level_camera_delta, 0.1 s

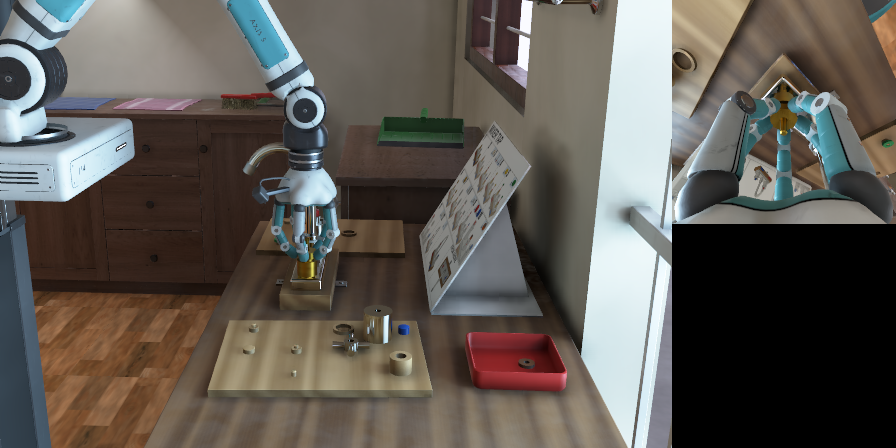R -51 455 1303, 0 100 0, 22 0 98, 26, tips 0 -21 146, 21 -7 147, 13 17 146, -13 17 146, -21 -7 146. Base. Camera 1352, 0 30 95, 100 0 0

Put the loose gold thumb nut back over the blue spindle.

R500500500500550500485t500513494i480503489m489487491r510486491l519502490 B500500500
